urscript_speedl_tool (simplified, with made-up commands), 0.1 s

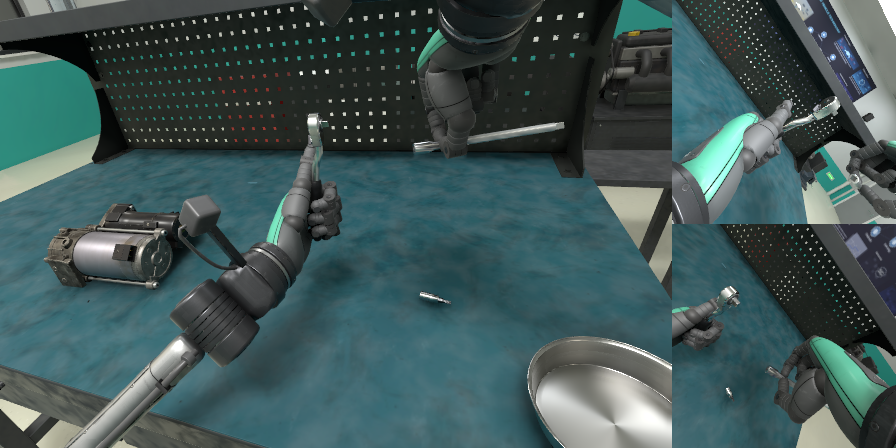R 102 134 354, 12 98 12, 1 -13 99, 0, tips 18 36 105, 19 51 108, 7 45 62, -10 43 56, -22 42 51. L 11 193 396, 94 -11 32, 33 5 -94, 0, tips 65 -96 79, 22 -39 59, 6 -40 52, -12 -38 51, -29 -47 62. Head 19 13. Camera 1157, -5 51 86, 99 10 0

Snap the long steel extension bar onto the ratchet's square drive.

right: speedl(in_tool([0.000, 0.006, -0.045, -0.01, -0.02, 0.29]), a=5)
right: rq_move(255)
right: set_thumb([0.000, 0.000, 0.000])
right: set_index([0.000, 0.000, 0.000])
right: set_middle([0.000, 0.000, 0.000])
right: set_ring([0.000, 0.000, 0.000])
right: set_little([0.000, 0.000, 0.000])
left: speedl(in_tool([-0.024, 0.064, 0.086, 0.12, -0.06, -0.08]), a=5)
left: rq_move(255)
left: set_thumb([0.000, 0.000, 0.000])
left: set_index([0.000, 0.000, 0.000])
left: set_middle([0.000, 0.000, 0.000])
left: set_ring([0.000, 0.000, 0.000])
left: set_little([0.000, 0.000, 0.000])
set_head([0.00, 0.00])
